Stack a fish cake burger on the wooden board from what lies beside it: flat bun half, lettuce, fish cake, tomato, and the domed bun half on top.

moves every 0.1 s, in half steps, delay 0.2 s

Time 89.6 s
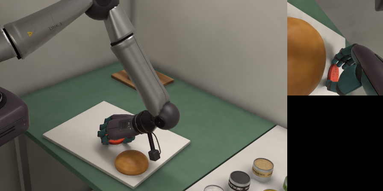C529 R485691522487577562401493489042t515519624i521575625m504575625r487576622l473578609e473579517

R479500587
R478500589
R478500589t501500501
R478500589
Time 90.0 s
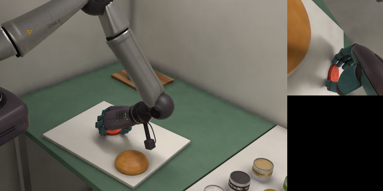C529 R482691537487578562401493489042t515519624i521575625m504575625r487576622l473578609e469577523

R478500586
R478500586
R479500587
R479500587t502499500
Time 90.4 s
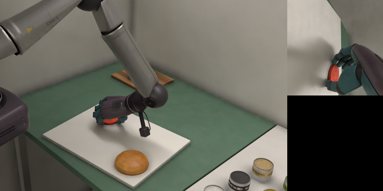C529 R478691550487578562401493489042t514518625i521575625m504575625r487576622l473578609e464577529

R478500586
R479500579
R482500570
R485500556
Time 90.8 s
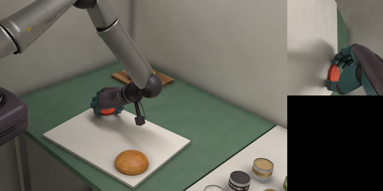C529 R475691565487578562401493489042t514518625i521575625m504575625r487576622l473578609e460578534

R488500542t502494499i500506500m500506500r500506500l500506500
R493498524t503480499i500518500m500518500r500517500l500514499
R497496511t503471498i500521500m500522500r500520500l500517497
R500496506t503473498i500516500r500516500
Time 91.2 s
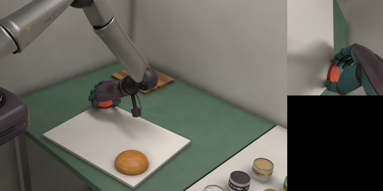C529 R473691575487578562401493489049t515515624i521579625m504579625r487579622l473582609e458579537

R500496508t500489499l500506498
R497498517t498503501l500503499
R494500525501500499500t498508502l500502499
R493504530501500496500
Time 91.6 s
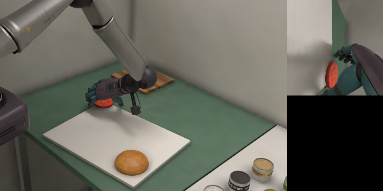C529 R473691577487578562401493489096t517488623i521599626m504598625r487599622l473597606e458579537

R493508527
R496514518l499502499
R497516508
R499512501
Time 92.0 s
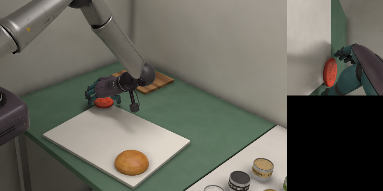C529 R472692582489577562401495489089t515495625i521599626m504598625r487599622l473597606e456580539

R499506499
hold
hold
hold
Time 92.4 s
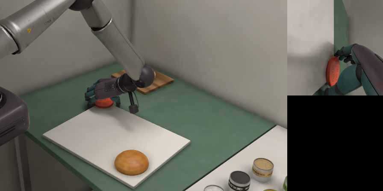C529 R471694582489577562401495489089t515495625i521599626m504598625r487599622l473596606e457581539

hold
hold
R501498499
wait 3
R500498494t500505500i500495500m500494500r500495500l500494502
R500498492t500511500i500489500m500488500r500489500l500489503
Rt500510499i500489499m500488500r500489500l500494502
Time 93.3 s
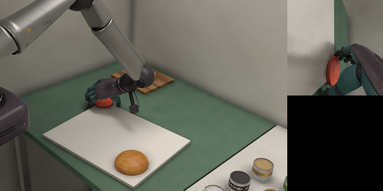C529 R472694582489577562401495489086t515496625i521597626m504597625r487598622l473594607e457581539

Rt500510499i500490499m500495500r500491500l499498500
R497496497t499503500i500495500m500495500l499502499
R499490499i500498500m500499500r500494500l499498499
R499482499t500506500i500496500m500498500r500495500
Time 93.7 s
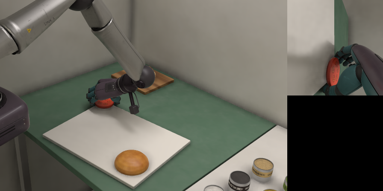C529 R472694581489577562401495489065t515506624i521586625m504587625r487585622l473583611e457581539

R500472497
R497464497
R499458499m500498500r500498500l500499499
R499456499t500505500i499496500m500497500
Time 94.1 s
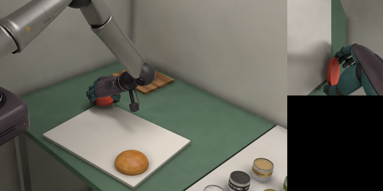C529 R472689581489577562401495489062t515508624i521585625m504586625r487580622l472582610e456578539

R499460499l500499500
R500472497t500505500
Rr500499500l500499500
Ri500497500m500497500
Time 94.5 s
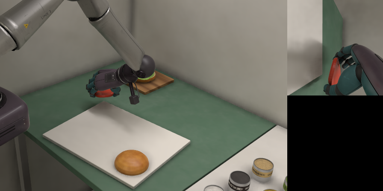C529 R472683581489577562401495489061t515508624i521583625m504585625r488579622l472581609e454573538

Rt500505500
R499498499
Ri500497500
R510492504500504500500r500499500
R528484514500514500500
R548476529501522499500t500504500l500499500
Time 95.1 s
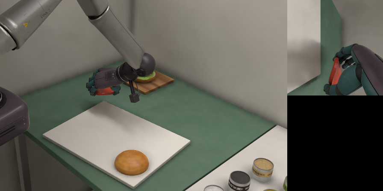C529 R472683582489578562401495489060t516509624i521582625m504585626r488578622l472580609e454573538

R559472543501530499500t500503500i500498500
R563472556503534500500
R559476560503540500500
R553480563504544499500t500502500
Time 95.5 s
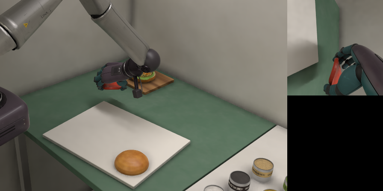C529 R483678590500577564400495507060t516509624i521582625m504585626r488577622l472579609e455573536

R549482567503546497500i500499500
R544482574503546497500
R543484581504546499500t500504500i500498500
R543486584504546499500t500505500i500497500
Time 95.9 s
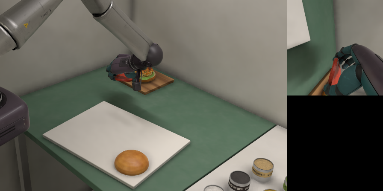C529 R492675602518576562406495533061t516508624i521583625m504584626r488577622l472579609e454572537

R540490584504548499500t500506500
R536494582503548497500
R533496580501546499500t500505500
R530498580503544500500t499504500
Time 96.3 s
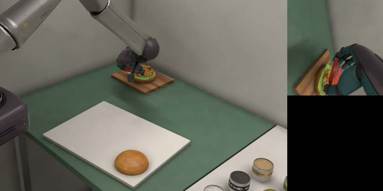C529 R500674616535575556418495557059t516509624i521582625m504584626r488577622l472579609e452574540

R530502582504540499500t499503500i500498500
R524508582503536497500
R520510575503532497500
R513510557501524499500t500502500i500499500
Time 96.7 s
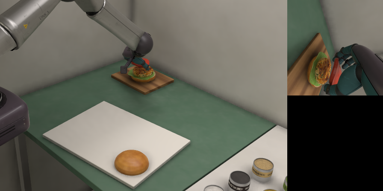C529 R505675628546575548432495573059t515509624i521582625m504584626r488577622l472579609e449578544

R505504531
hold
hold
Rt500504500i500498500
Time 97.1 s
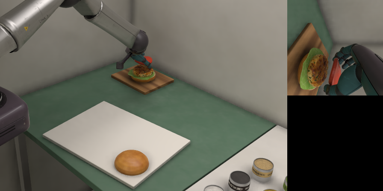C529 R507676635551574543440494580061t515508624i521582625m504584626r488577622l472579609e447582547

Rt500505500
R500502497
R501512496
R503524494501500499500t500504500
R501528496t500503500
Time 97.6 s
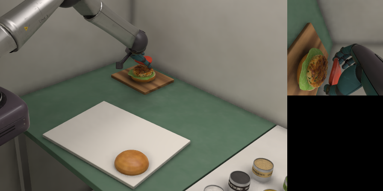C529 R507677635551574544440495580060t515508624i522582625m504584626r488577622l472579609e447582547

R501526496
R500512497500500500500t500499501i499502501m500502500r500505500l500504500
R500502497t500492501i499510501m500509500r500514500l500514499
R499494499t500489500i500514500m500513500r500519500l500516498
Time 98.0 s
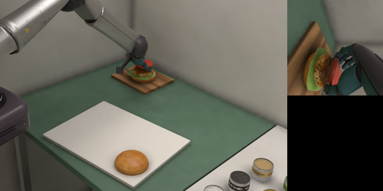C529 R507681635551574544440495580062t515507624i521584626m504585626r488578622l472580609e448585547

R499490499t500490499i500512499r500516499
R499486499i500506499l500507497e503492494
R500480497t500498500l500504498
R500470497
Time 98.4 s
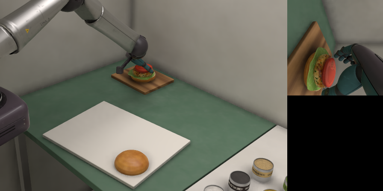C529 R507680635551574544440495580087t515496624i521598625m504598626r487598622l472596607e448585547

R499464493
R496468473
R495478446500502500500
R494484416
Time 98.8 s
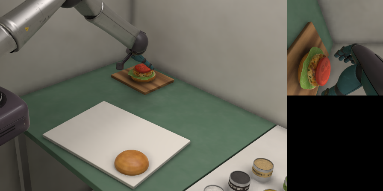C529 R507675633551574544440495580087t515496624i521598625m504598626r487599621l472599605e448580546

R493488392499504501500
R493490373
R490492364t500497500i500502500m500503500r500502500l500502499
R490496358499504501500
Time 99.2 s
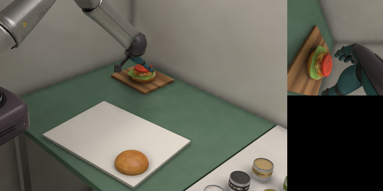C529 R506673618552574543441495581087t515496624i521598625m504598626r487599621l472599605e449570540

R490498356497504503500t500496500i500504500m500505500r500504500l500503498
R490502356497504503500
R490502356497504503500t500497499i500504499m500504499r500504500l500503499
R489504357r500503500l500501500
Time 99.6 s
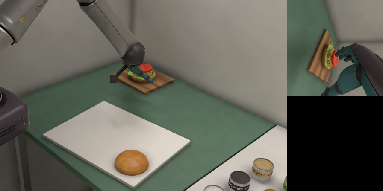C529 R504673591552575541443495582096t515491624i521603625m504603626r487603621l472602603e450560532

R490506356499504501500t500496499i500503499m500504499r500504500l500503498
R490508356497504503500i500503499
R490508356497504503500i500503498m500503499r500503499l500503498
R490508356497504503500t500497498i500503498m500503499r500503498l500502498
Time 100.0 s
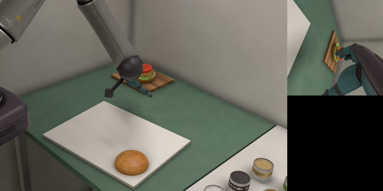C529 R502674567552576539445495583096t515487623i521606624m504607625r487608621l473603603e453556524

R489508357499504501500t500496498i500506497m500505498r500505497l499506496
R490510358499504501500t500495497i500508496l500504497
R490512358499504501500t500499499i500507497m500502499r500501499l499505497
R490512358497504503500t500497498i500510495m500503498r500503498l500504497
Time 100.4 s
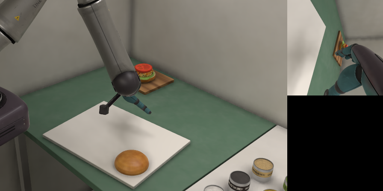C529 R501675546552577537447495584096t515483620i521607624m504612623r487612619l473605602e458554516

R489512357497504503500
R488514358497504503500r500502499l500504497
R488516358l499504497
R487518367499504501500
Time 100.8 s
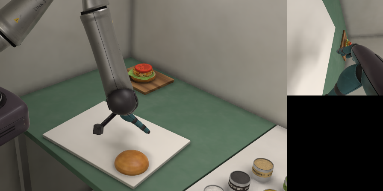C529 R500677522552578535449496586096t515480619i521613621m504615621r487615617l473606601e465556507

R490516378l499504497
R491516397
R493512418499502501500
R494508448l499504497
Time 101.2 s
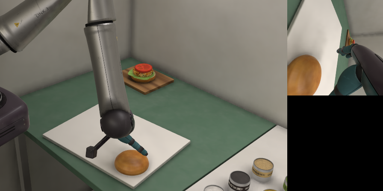C529 R498680499552578534450496586096t515480618i521613621m504615621r487615617l473609599e472561497

hold
hold
Rl500501499
hold
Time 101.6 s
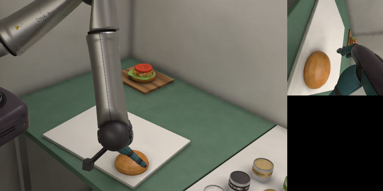C529 R498681494552579533451496587096t515480619i521613621m504615621r487615617l473610599e474563494

hold
hold
Rl499503498
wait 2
R496518501
R496538501
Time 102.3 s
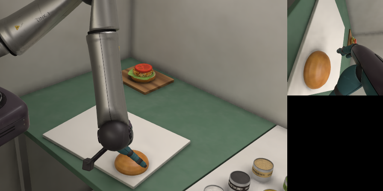C529 R498681494552579533451496587096t515480619i521613621m504615621r487615617l472612597e474563494

R496548501500498500500
R496546501
R497536500
R497528500
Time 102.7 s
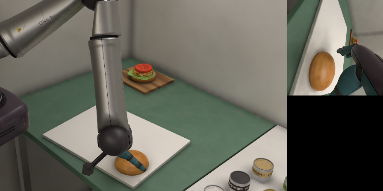C529 R497687495552579534450496587096t515480619i521613621m504615621r487615617l472612597e477569493

R497516500
hold
hold
Rt500505503i500488504m500493503r500495503l500495503
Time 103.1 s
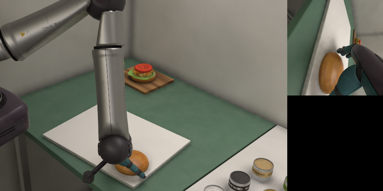C529 R497692495552579534450496586096t515480619i521613621m504615621r487615617l472612597e479572493

Rt500512506i500483505m500487505r500488505l500490507
Rt500512505i500486503m500488504r500488504l500491506
Rt500511503i501499500m500490502r500490502l500491505
Rt501509501i501501499r500494500l501493504
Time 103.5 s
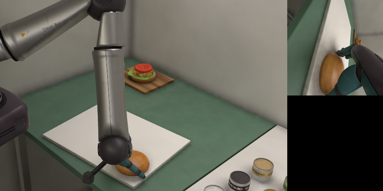C529 R497692495552579534450496586096t514487622i520598626m504605625r487607621l472605601e479572493

Ri501497500m500496500r500495500
Rt501503501i501500500m500501500r500495500l500497502
R497496500t501508502i501497501m500498500r500495500l500497502
R497492500t501511502i501495501m500497500r500496500
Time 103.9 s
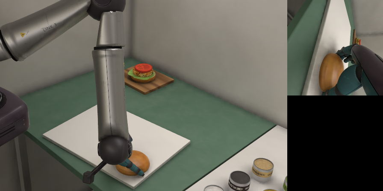C529 R497692495552579534450496587089t514494624i520599625m504598626r487598622l472597606e479572493

R497484500
R499474499
R499462499
R497456500t500504500
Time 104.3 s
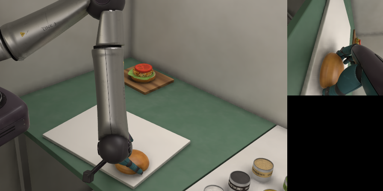C529 R497690495552579534450496587079t515502625i521595626m504597626r487593622l472594607e478570493

R497456500i500498500l500499500
R497460500r500499500
R499472499t500503500i500497500m500498500l500499501
Rt500502500i500498500r500498500
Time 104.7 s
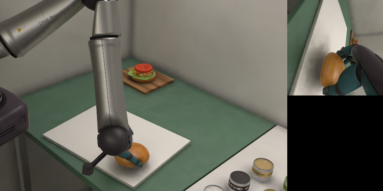C529 R497683495552579534450496587076t515504625i521595626m504596626r487593622l472593607e474564494

Rt500501500i500499500
Rt500499500r500498500l500498501
hold
Rt500499500i499500500
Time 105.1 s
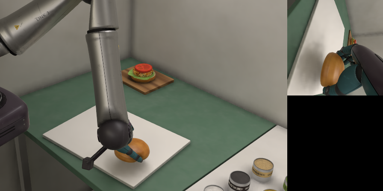C529 R497681495552579534450496586077t515503625i521594626m504595626r487590622l472592608e473562494

R499498507t500499500i500501500
R500492531
R502486559
R503480589501498499500t500502500i500499500
R506478612t500504500i500497500m500499500
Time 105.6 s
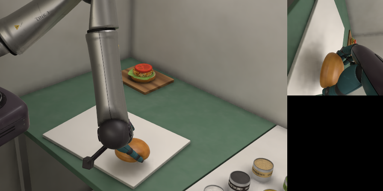C529 R498680499552579534450496586080t515501625i521595626m504595626r487590622l472591609e472561497

R506478626501496499500
R508478634t500502500i500499500
R508480637501496499500
R507482639503496497500
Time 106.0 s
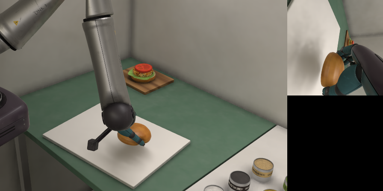C529 R499677516552578535449496586076t515503625i521593626m504595626r487590622l472591609e465556506

R507484639503496497500t500499500
R507484639503496497500
R507486639
R507488639501496499500
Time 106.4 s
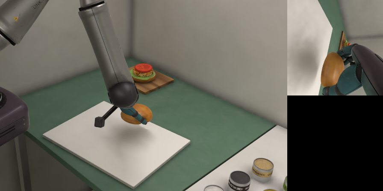C529 R501674543552577537446496584079t515501625i521594626m504595626r487590622l472591609e458553515

R507490639501496499500
R507492639501496496500i500501500
R507492639e474520551
R507492639503496497500e477526551
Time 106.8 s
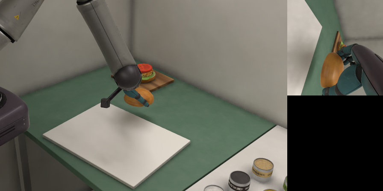C529 R502673567551577538445496583079t515501625i521595626m504595626r487590622l472591609e453554523

R508492637i500499500
R508494637503496497500
R508496637503496497500
R508498637503496497500
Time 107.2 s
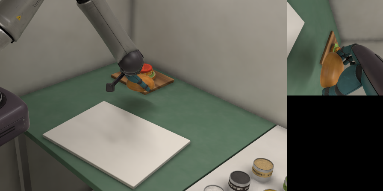C529 R504672588551576540443496582079t515501625i521595626m504595626r487590622l472591609e449559531

R508500637
R508502637501496499500
R507504627
R507506616503496497500
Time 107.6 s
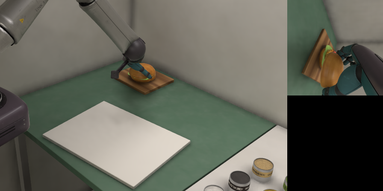C529 R505672612551575541441496581079t515501625i521595626m504595626r487590622l472591609e448568539

R506506595
R505506571
R504504541
hold
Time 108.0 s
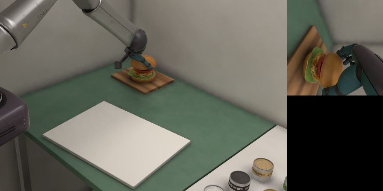C529 R506673631551575543440496580079t515501625i521595626m504595626r487590622l472591609e447578545

hold
hold
hold
hold
hold
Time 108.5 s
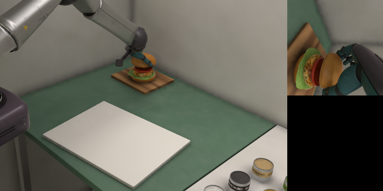C529 R507674635551574543440495580079t515501625i521595626m504595626r487590622l472591609e447580546

R503498494
hold
hold
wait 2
R496510496
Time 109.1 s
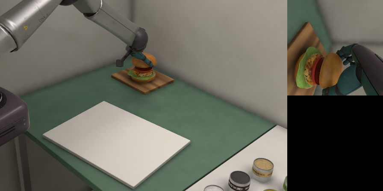C529 R507674635551574543440495580079t515501625i521595626m504595626r487590622l472591609e447580546

R493522496499500499500
R493528496
R496524499t500500499
Rt500495499i500504499m500505499r500506500l500505498
R500502497t500486496i500513496m500513497r500516498l500512494
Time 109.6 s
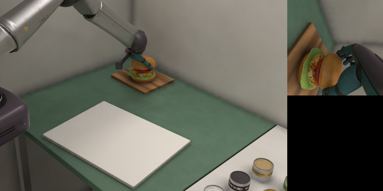C529 R506678635552574542440496580080t515500625i521595626m504595626r487590622l472591609e447582547

R500494497t500482495i500517495m500518496r500519497l500515492
R500490497t500485495i500514495m500514496r500517496l500516490
R500486497r500510497l499512492
R500480497i500502499
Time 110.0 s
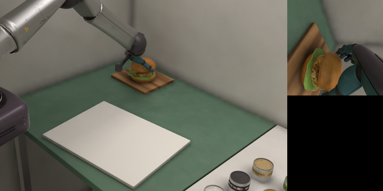C529 R506678635552574542440496580096t515483620i521612621m504612622r487610619l473605602e448582547

R500472497
R499462496
R496452493
R492444486
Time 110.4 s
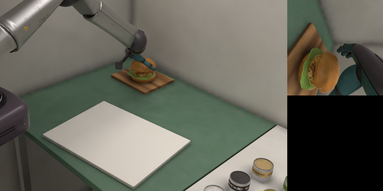C529 R506674635552574543440496580096t515480618i521614620m504614620r487614617l472610598e447579546

R481440469
R469440452
R454444433
R447450423
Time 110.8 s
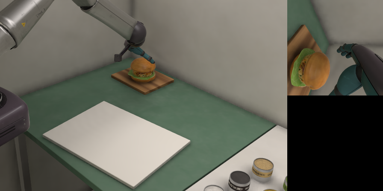C529 R504665630552574543440496580096t515480618i521614620m504614620r487615617l472610598e443570544

R446458419
R450462426
R460470439
R469476452
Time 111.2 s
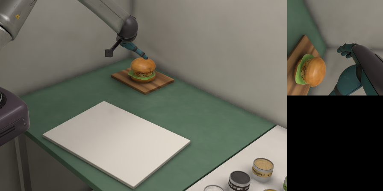C529 R495657618552574543440496580096t515480618i521614620m504614620r487615617l472610598e438555536

R481486469
hold
hold
hold
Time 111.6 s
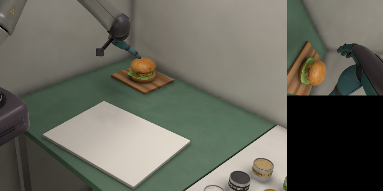C529 R491654612552574543440496580096t515480618i521614620m504614620r487615617l472610598e435550533

R500498497
hold
hold
hold
